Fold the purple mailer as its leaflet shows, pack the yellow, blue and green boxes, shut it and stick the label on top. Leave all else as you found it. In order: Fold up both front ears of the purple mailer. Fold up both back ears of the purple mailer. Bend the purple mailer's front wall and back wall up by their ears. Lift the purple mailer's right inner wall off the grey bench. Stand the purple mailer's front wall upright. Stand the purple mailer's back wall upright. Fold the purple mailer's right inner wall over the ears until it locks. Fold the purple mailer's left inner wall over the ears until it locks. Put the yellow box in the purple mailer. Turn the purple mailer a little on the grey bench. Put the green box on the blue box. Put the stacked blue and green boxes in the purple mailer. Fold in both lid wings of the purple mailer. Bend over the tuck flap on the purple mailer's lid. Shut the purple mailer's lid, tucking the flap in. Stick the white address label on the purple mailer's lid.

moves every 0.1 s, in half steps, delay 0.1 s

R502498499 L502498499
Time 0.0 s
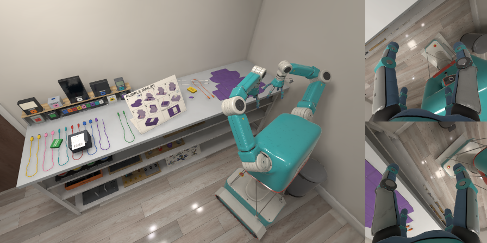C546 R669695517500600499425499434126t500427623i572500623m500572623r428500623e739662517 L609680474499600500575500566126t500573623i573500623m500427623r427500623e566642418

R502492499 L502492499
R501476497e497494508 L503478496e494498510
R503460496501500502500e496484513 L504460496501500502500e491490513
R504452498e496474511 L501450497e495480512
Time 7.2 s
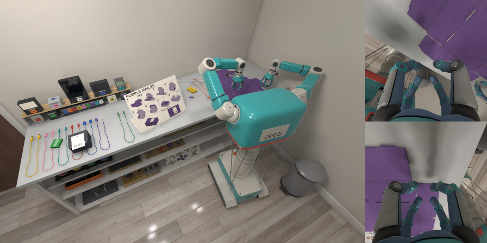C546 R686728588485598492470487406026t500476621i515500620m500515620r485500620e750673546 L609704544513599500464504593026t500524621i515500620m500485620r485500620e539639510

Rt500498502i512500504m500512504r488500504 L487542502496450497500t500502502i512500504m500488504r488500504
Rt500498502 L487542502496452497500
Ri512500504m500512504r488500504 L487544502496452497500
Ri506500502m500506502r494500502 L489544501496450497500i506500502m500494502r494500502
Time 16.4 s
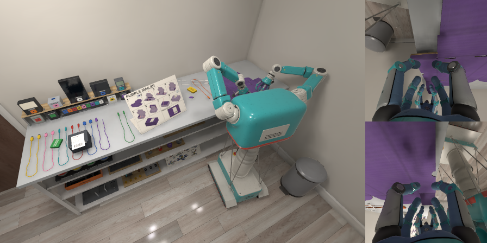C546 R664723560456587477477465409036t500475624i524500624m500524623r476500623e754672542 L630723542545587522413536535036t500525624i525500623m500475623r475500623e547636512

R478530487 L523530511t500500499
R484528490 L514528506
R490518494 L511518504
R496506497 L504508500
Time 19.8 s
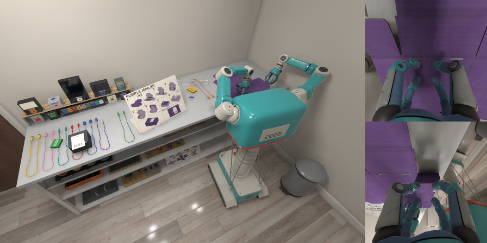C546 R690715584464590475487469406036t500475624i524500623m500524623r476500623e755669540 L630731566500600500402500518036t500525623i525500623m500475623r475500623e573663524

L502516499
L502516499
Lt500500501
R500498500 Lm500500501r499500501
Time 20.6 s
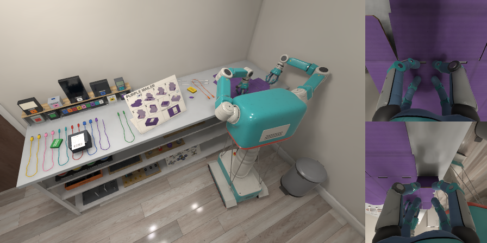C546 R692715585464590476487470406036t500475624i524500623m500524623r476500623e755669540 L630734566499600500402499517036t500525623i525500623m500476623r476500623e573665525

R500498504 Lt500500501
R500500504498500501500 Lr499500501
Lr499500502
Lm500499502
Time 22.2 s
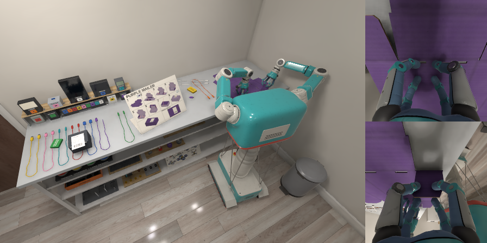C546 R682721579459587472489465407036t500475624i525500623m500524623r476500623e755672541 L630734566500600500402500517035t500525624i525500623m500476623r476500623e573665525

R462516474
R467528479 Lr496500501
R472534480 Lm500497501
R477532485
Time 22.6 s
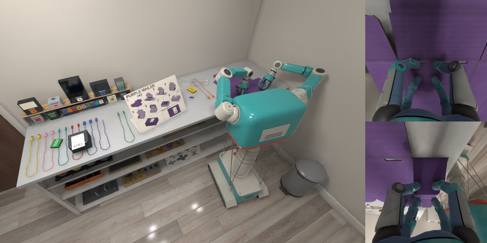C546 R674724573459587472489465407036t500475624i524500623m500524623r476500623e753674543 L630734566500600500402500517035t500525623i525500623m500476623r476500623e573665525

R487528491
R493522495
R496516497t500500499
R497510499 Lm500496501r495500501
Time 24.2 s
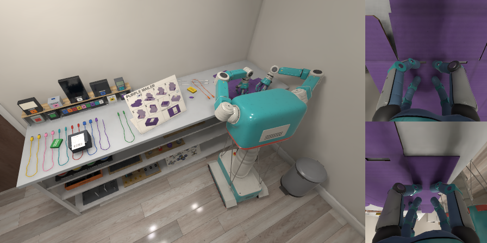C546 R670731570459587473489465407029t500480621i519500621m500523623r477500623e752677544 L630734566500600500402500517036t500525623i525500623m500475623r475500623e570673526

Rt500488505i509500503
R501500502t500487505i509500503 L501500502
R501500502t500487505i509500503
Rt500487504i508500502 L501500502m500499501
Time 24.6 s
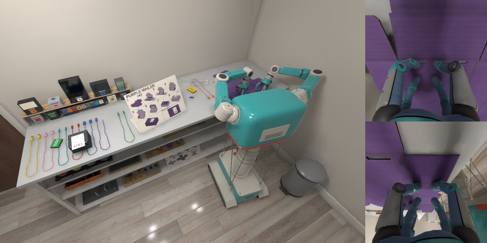C546 R670731570458587472489465407033t500478623i523500623m500524623r476500623e752677544 L630733566499600500402499518039t500525623i525500624m500473624r475500624e570676526

Ri507500502 Lt500499500m500501500
Rt500488503
Li500500499m500502500
R501510502 L502496499
R503516501t500488502 L501486497
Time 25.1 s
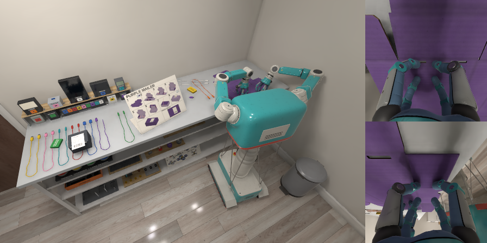C546 R670730570458587473489465407035t500476624i525500623m500524623r476500623e752677544 L630733566500600500402500518037t500524623i525500623m500474624r475500624e570676526

R503520501 L497468490503500496500r499500500
L492450479504500491500m500501499r502500499
L484452463510500484500
R504518503497500499500 L476468445515500477500r502500499
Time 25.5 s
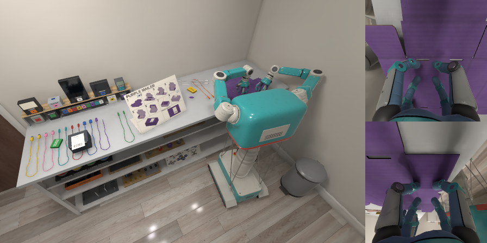C546 R670731570458587473489466407035t500476623i525500622m500524623r476500623e752677544 L629726563504600503402504518036t500524623i525500623m500475623r473500624e565672526

L468482429518500473500
L467486418520500469500
Ri505500503 L471490416523500466500
L481504431519502470500e415538469
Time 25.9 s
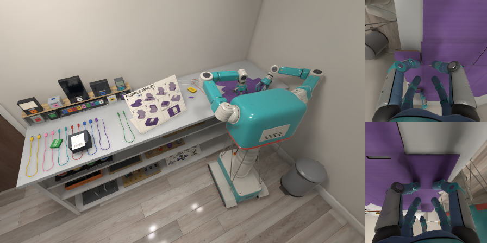C546 R670731570459587472489465407035t500476622i525500622m500524623r476500623e752677545 L622722547526595519404522519035t500524623i525500623m500476623r475500623e541671522

L493516447515502477500e446602478
L497522459513502478500e465646475
L497526472512500480500e477636469
L502536486511498486500e491606469
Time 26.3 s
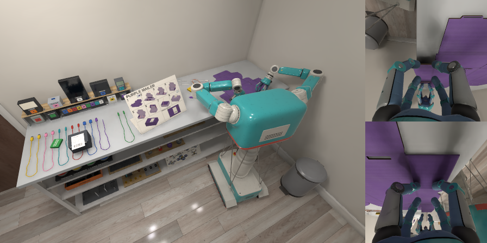C546 R670731570459587472489465407035t500476622i525500623m500524623r476500623e752677545 L620725536543585530410537524035t500524623i525500623m500476623r475500623e527690516

Ri506500503 L513534500507500492500e510580479
L526520516503500496500e529556496
L534508523e540542504
L531504522e543538505
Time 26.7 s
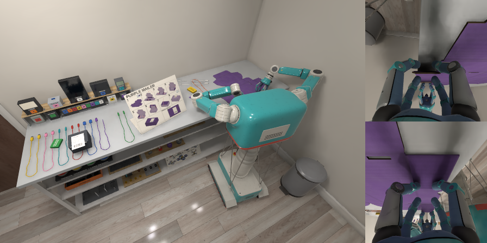C546 R670731570459587472489465407035t500476622i524500623m500524623r476500623e752677545 L624731537548581534413541525035t500524623i525500623m500476623r475500623e529709512

L522502518e535532503
Rt500489503 L512500510e521524498
Rt500489504 Le509514495
hold
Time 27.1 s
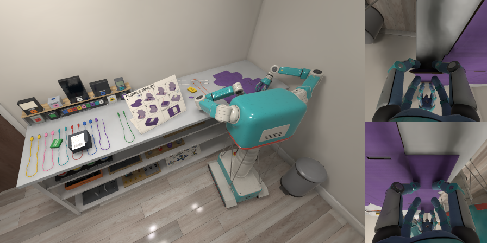C546 R670731570459587472489465407035t500476622i524500623m500524623r476500623e752677545 L628732540548581534412541525035t500524623i525500623m500476623r475500623e536716512

Ri507500503
Rt500489503
Rt500489503
L501498502
hold
L502500504
Ri508500503 L500500504
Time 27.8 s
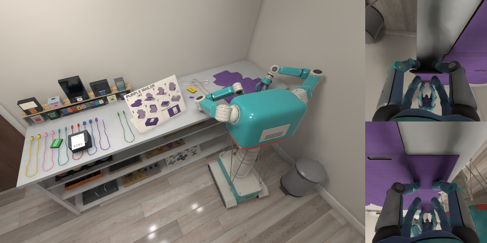C546 R670731571459587473489465407035t500476623i524500623m500524623r476500623e752677544 L628731540548581534412541525035t500524623i525500623m500476623r475500623e536716512

hold
hold
hold
L504490504498500501500
L508480507497500504500
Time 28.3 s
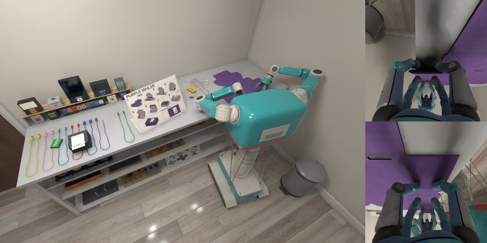C546 R670731571459587472489465407035t500476623i524500623m500524623r476500623e752677545 L628732540548581534412541525035t500524623i525500623m500476623r475500623e536716512

Ri509500503 L512474510496500506500
Rt500490503 L515470512495500507500
L522468516495500507500
L528470520495500507500
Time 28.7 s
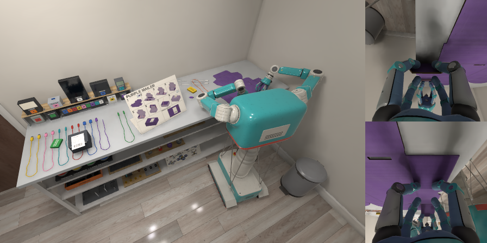C546 R670731571459587472489465407035t500476623i524500623m500524623r476500623e752677545 L630727542545584532411539524035t500524623i525500623m500476623r475500623e541711516

Rt500490502 L536472527496500504500
L542478530497500504500
L545490531
Ri510500503 L545506531t500500499i499500500
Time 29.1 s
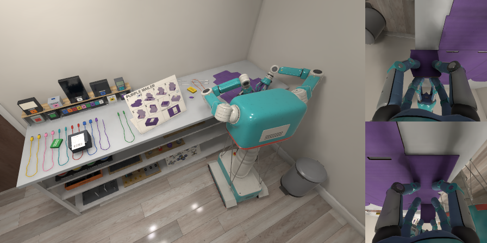C546 R670731570459587472489465407035t500476623i524500623m500524623r476500623e752677545 L638721547541586529409536523036t500525624i525500623m500476623r475500623e550704521

L540520529
L533528526
L526532520
L522532516
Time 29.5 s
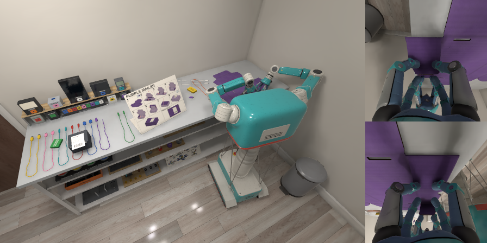C546 R670731570459587472489465407035t500476622i524500623m500524623r476500623e752677545 L646725553541587529409535523035t500525623i525500623m500476623r475500623e558704522

Rt500491503 L514528511i499500500
Ri511500504 L507520505
Lt500500501
L501506502i501500500
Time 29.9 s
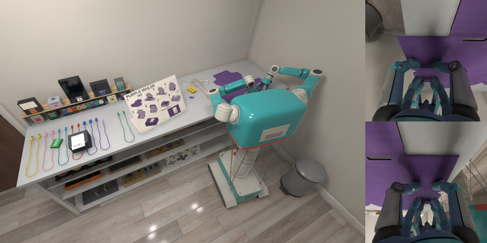C546 R670731570459587472489465407035t500476622i524500623m500524623r476500623e752677545 L650730555541586529409535523035t500524622i524500623m500476623r475500623e561706522

hold
Ri512500504 Lt500502501
Rt500491504 Lt500503502
Li502500501
R501514502 L503504501
R504500503499500498500t500491503 L500492500498502501500t500504502i501500501
R509482504501500497500 L496476497496502502500
R515464508504500494500i511500502 L489458492496500504500
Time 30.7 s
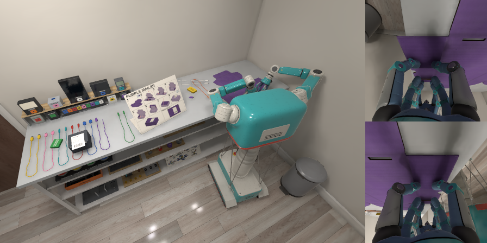C546 R670730571459587472489465407036t500474624i526500624m500524623r476500623e752677545 L649730555540587529409535523035t500524624i525500623m500476623r475500623e561706522

R516448510506500490500t500502499i505500500 L484448486494500510500
R522446516512500483500t500506498i498500499 L478450484488500517500t500500499
R528452520518500478500t500507498i491500498 L473454482483500524500t500499499
R530460519519500475500t500505498i490500497 L471462479481500525500t500498499
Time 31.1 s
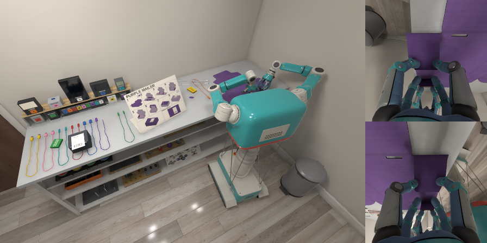C546 R674721574467592477486471405040t500470625i535500626m500524623r476500623e752672544 L646720553533591523407529521037t500527624i525500624m500476623r475500623e562698524

R529466517517500476500 L474468480483500524500
R519480511510500484500 L482480487490500516500
L495492494496500506500
R500498500i499500500 L499498498
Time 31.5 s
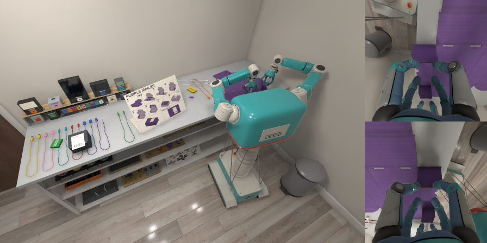C546 R680715578482598488482485403036t500475623i526500623m500524623r476500623e750667544 L640714549518598513403515519036t500525624i525500624m500476623r475500623e565689526

hold
hold
hold
hold
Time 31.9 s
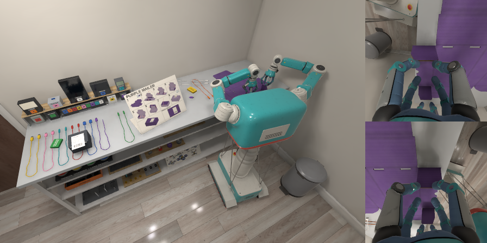C546 R680715578483598488482485403035t500476623i525500623m500524623r476500623e750667544 L640714549517598512403515519036t500525623i525500624m500476623r475500623e565689526

R501498497
R502500495 L500498496
hold
hold
hold
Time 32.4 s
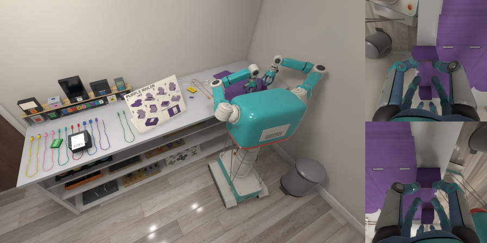C546 R680715577483598488482485403035t500476623i525500623m500524623r476500623e751667544 L640714548517598512403515519036t500525623i525500624m500476623r475500623e565689526

R496496493508500489500 L496500493494500510500e508480503
R495498489515500481500 L495502489485500519500e515458504
R495508489516498478500 L494512488484500522500e521460503
R498522492514498479500 L495526487486500521500e521470501
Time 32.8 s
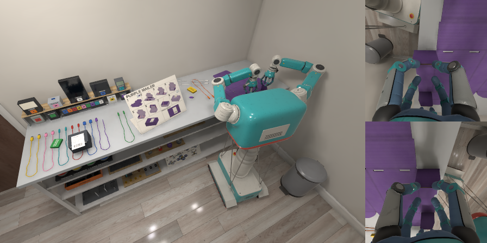C546 R680715576492600495482493402035t500476623i525500623m500524623r476500623e749667545 L639715547508600505402507518036t500525623i525500624m500476623r475500623e567685526

R509540500509500487500 L495546491491500513500e507482501
R517552507 L497558495e491504500
R519554511 L497556495
R516548510 L498544496
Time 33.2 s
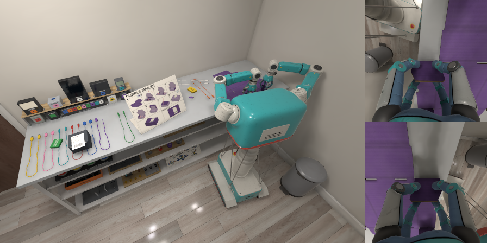C546 R682725577500600500482500402035t500476623i525500623m500524623r476500623e748669547 L638726545500600500402500517036t500525623i525500624m500476623r475500623e568681526

R509530504 L499524498
R504510500 L501508497
R502500499
hold
